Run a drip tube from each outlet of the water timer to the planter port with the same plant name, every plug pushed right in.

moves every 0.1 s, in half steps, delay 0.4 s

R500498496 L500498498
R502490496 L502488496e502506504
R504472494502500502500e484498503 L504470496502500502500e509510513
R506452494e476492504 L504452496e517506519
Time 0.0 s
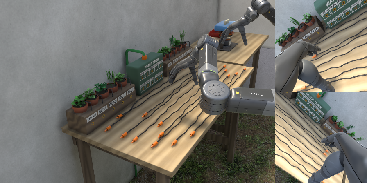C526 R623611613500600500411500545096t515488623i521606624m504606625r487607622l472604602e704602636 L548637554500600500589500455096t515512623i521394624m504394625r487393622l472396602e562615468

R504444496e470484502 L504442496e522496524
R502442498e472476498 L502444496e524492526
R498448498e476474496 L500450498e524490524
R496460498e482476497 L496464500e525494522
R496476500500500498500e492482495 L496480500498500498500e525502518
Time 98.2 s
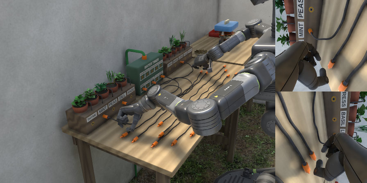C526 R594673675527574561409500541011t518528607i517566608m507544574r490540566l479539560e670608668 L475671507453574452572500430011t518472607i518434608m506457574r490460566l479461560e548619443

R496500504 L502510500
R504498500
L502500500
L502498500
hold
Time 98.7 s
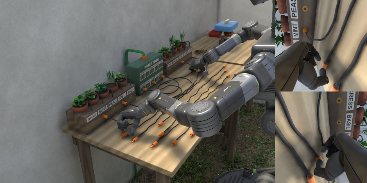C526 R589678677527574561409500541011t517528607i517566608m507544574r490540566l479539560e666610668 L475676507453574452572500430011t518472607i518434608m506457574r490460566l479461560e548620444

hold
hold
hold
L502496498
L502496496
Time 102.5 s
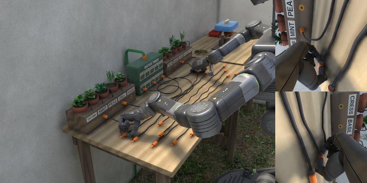C526 R590679677518574564404500528002t517534606i519559608m507544565r490541557l479540553e671610668 L475679507454575452572500431002t518466606i519442608m507457565r490459557l479459552e548622445

R504500500r499501499l500501499 L504500500t501492496m500499499r500498499
R504490500 L504488500
R502476500 L502474500
R498462500500498500500t501508496i501491495r500501500 L498460500498504500500t501493497i501508496
R496458498500494500500t501505498i501494497 L496456502496508500500t500496498i500505497
R490462493500490500500t501504498i501495497 L490458505494516500500t500497499i500504498
R481468491500484500500t500504498m500500501 L485464509490524499500m500500501
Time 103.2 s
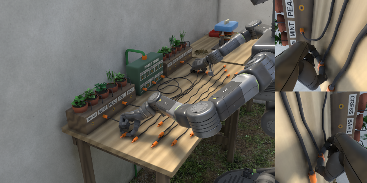C526 R590679677519574564404501528002t517534606i519558608m507545562r490542556l478541551e671609668 L475678507454575452572500431003t518466606i519442608m507455563r490457556l478458551e548621444

R469476486500476498500e492484499 L483472507490526499500
R461478483500470498500l500500501e488482499 L483480507490526497500r500500501
R455480479500468498500 L481484507488528497500
R456480477500468498500 L481484511486534497500e496486502
R452482471498466498500 L479480511486536497500e494482504
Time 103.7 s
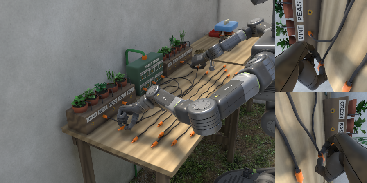C526 R588670676515574565402501521003t518534606i519558608m507545563r490543556l478542551e673606668 L473669508450573453565496424003t518466606i519442608m507455563r490457556l478458551e548618443

R450482466498466498500 L479480509486536497500i500505497
R449484462498466498500 L479482507486536497500t501495498i501506497r500500499
R447482458500466498500 L480482505484538497500i501507496
R445484454500466498500 L480484505484538497500t500495498i501506497m500500499
R444486448500466498500e454482493 L480484503486536499500t500494497
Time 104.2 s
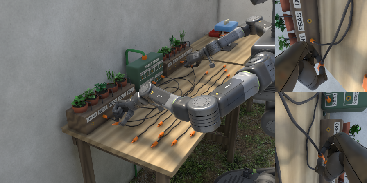C526 R574665669497574567400503491003t518534606i519558608m507545563r490543556l478542552e668602668 L467664511439569461540485410003t518467606i519442608m507455563r490457557l478458551e547614443

R440486442498466498500e449478490 L482484503486536499500t500495497
R439486433498466498500e445476488 L482484501484536497500t500497498i501504498
R435488427498466498500 L484486499484538497500m500500501
R431488423500468498500 L482488497484538497500
R432490419500468498500 L486488497486536499500
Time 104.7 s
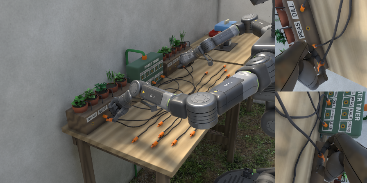C526 R561662659481575564406506465003t517534606i519558608m507545563r490543556l478542552e661599667 L461661512431567472513473404003t518467606i518442608m507455563r490457556l478458551e546613444

R434492415500468498500l501500500 L488490497486534499500
R434492413498470498500t501505498e422480462 L490490493486532499500
R436492413498474500500t501506497i501494497e425480459 L490490493488530497500
R436494413500474500500t501505498m500500499l500500499 L492492493490524497500
R438500415500476498500 L492498495492518499500
